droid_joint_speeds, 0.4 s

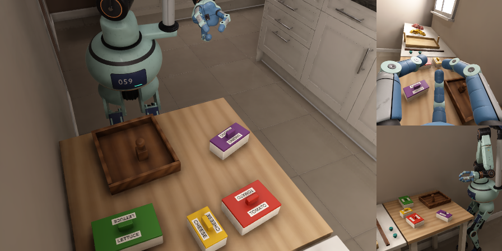R joints -67 16 139 -101 89 -96, 350 240 334, 97 -21 -7, -23 -93 -29, 24, tips 0 -32 147, 12 7 147, -12 7 147. Torso joints 271. Base. Camera 1150 -49 744, -71 20 -68, 27 96 0

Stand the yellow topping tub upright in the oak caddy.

[-0.02, -0.01, 0.02, 0.01, 0.01, 0.01, 0.84, 0.000, 0.000, 0.000, 0.000, 0.000, 0.000, 0.000, 0.000, 0.000, 0.000, 0.215, 0.092, 0.003]
